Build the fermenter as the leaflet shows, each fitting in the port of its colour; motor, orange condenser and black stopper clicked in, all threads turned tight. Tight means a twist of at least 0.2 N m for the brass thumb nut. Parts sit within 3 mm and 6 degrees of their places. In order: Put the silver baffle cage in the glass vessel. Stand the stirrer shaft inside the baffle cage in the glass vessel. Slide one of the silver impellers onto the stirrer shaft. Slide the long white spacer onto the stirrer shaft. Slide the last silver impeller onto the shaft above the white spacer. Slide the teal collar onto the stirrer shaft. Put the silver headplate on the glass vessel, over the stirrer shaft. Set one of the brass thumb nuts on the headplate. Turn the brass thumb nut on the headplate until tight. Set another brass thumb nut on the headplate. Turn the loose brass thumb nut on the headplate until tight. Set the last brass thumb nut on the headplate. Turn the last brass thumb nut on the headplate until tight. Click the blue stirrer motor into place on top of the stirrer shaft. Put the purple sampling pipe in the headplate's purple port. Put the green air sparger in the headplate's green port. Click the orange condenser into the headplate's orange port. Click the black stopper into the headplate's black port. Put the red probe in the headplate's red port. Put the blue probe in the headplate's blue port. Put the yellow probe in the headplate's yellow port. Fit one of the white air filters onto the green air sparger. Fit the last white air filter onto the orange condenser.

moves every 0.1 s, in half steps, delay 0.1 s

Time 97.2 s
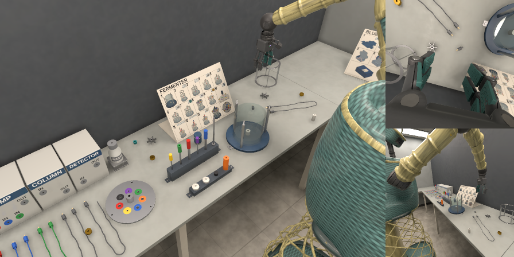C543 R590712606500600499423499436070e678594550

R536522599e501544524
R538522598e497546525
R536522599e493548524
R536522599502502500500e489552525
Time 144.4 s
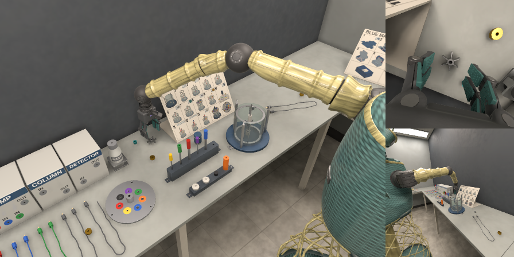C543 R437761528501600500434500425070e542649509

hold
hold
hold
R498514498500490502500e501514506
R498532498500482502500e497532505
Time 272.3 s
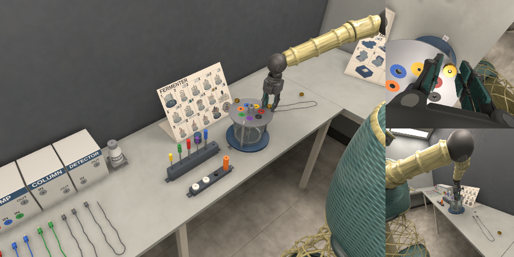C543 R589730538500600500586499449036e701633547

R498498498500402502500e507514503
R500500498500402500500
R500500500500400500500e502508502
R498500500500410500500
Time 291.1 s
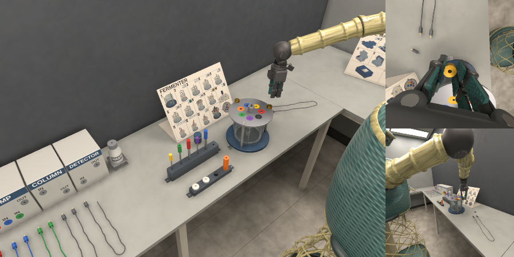C543 R596724555500600500516500401022e711630544

R438466432498464500500e445478502
R438466434498464500500e443480500
R441470435500464500500e440482499
R440474433500464500500e440484499
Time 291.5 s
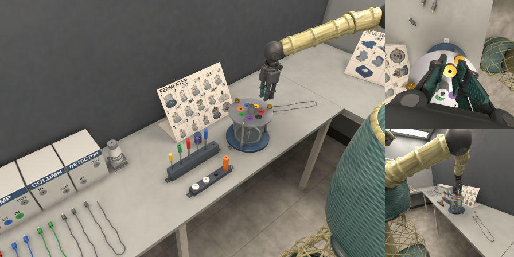C543 R582717540501600500543500409022e698625545

R438482434498464500500e434488498
R438490434498464500500e432492497
R438502434500464500500e430498497
R441510435500464502500e427504495
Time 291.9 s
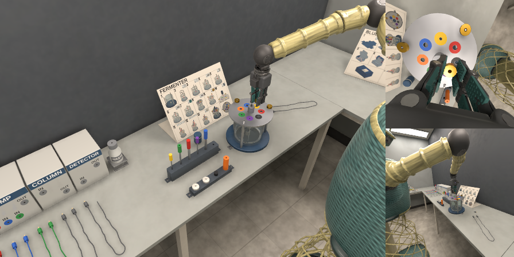C543 R568714526501600500566499425022e683622544

R443520437498466502500e429508495
R448524442498470500500e434514496
R460522456500476500500
R473518471500484502500
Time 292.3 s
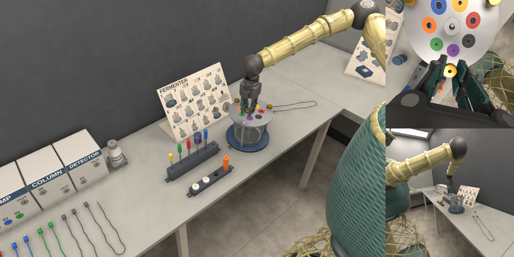C543 R556718513501600500582499443022e667624544

R486508485500492502500
hold
hold
hold
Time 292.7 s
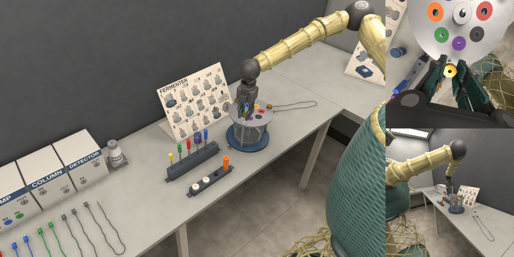C543 R554720510500600500585500448022e662624543

hold
hold
R500500500
hold
R500500500
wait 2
R500518500
R500534502e495522505
R500536502
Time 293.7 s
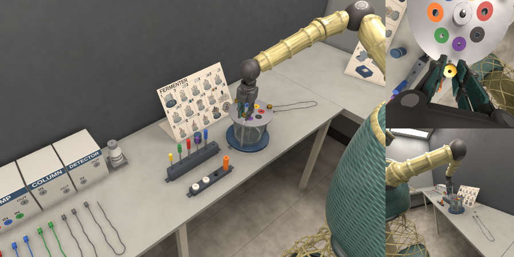C543 R554721510500600500585500448022e662625543

R500528500
R500522498
R502520500
R500512500
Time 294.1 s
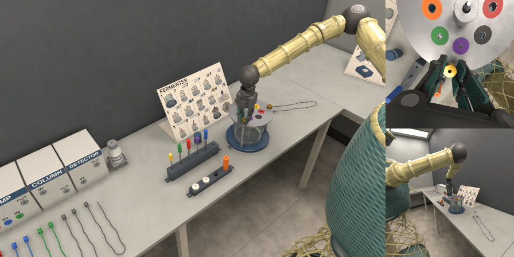C543 R554728510500600500585500448022e660629544

hold
hold
R500502500500542500500e500498500
R500502500500586500500
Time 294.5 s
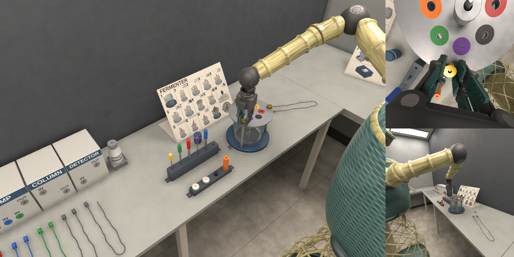C543 R554730510500600500585500448022e660629544

R500502500500602500500e497482495
R500502500500604500500e497486495
R502502500500604500500
R502502500500602500500e492480492
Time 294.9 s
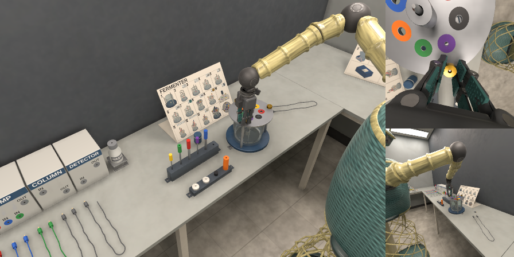C543 R553730510500600500530500405022e659626543

R502502500500602500500e494484493
R502502500500604500500e492480492
R502502500500604498500
R502502500500602500500e489476488
